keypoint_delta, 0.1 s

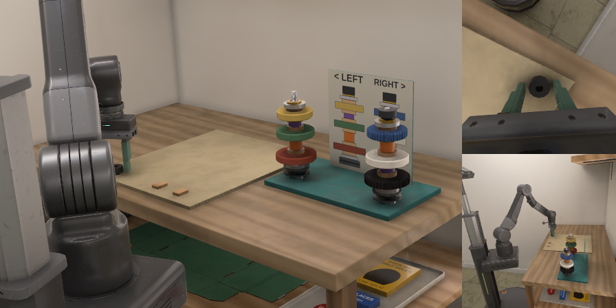R -308 589 1708, 0 100 0, -97 0 22, 47. Base. Camera 617, -2 32 95, 100 6 0

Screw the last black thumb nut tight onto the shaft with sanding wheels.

R500501500477500505522500495 B500500500
